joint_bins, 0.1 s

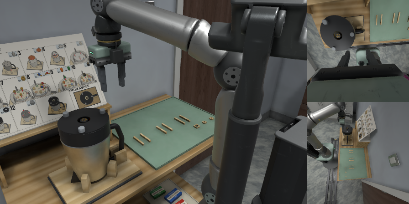R joints -9 -4 18 79 1 105 27, 345 169 348, 0 0 -100, 1 -100 0, 50. Torso joints 309. Base. Camera -242 484 620, 70 -56 -45, -62 -78 0

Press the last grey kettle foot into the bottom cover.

done
